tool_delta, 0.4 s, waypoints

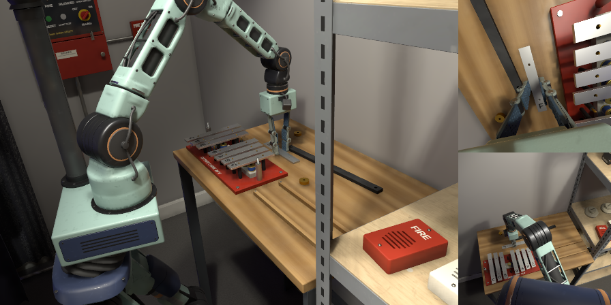R 107 552 1151, 0 100 0, -89 0 -46, 24. Base. Camera 577, -4 44 90, 99 10 0

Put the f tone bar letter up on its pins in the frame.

R492517435500500478492
